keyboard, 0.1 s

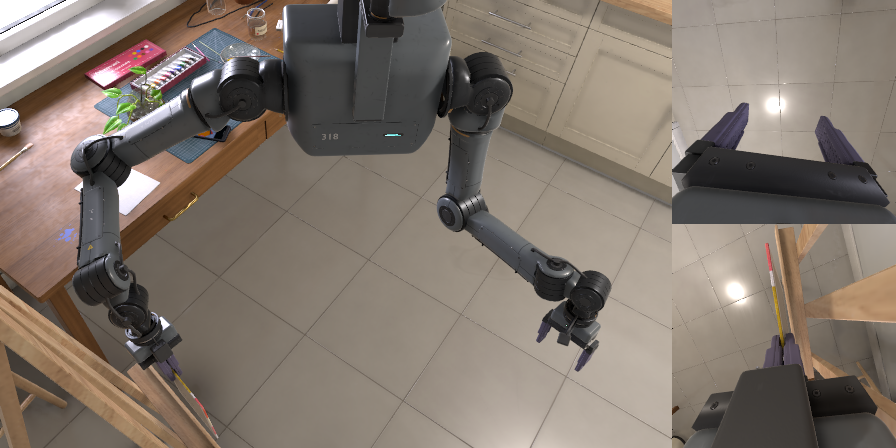R -308 1191 548, 26 94 -20, -71 5 -70, 7. L 571 1252 643, -1 99 -16, -66 11 74, 94. Base. Camera 1344, 3 78 63, 100 -3 0

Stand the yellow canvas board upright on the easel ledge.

R> a6 f6 s5 x7
